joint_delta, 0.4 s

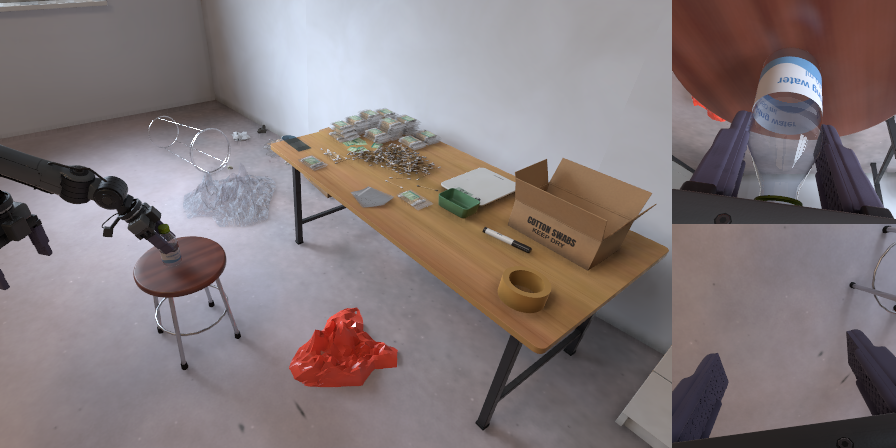R joints 3 -2 -50 99 6 -103 44, 315 60 607, 0 0 -100, 0 100 0, 94. L joints -14 -3 22 81 1 -37 5, 372 412 413, 45 23 -87, -45 89 0, 51. Torso joints 258. Base. Camera 1055 -407 1155, -18 80 -57, 97 23 2

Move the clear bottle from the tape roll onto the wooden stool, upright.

R500500500501500500500500 L510504499467501522501497 B500500500
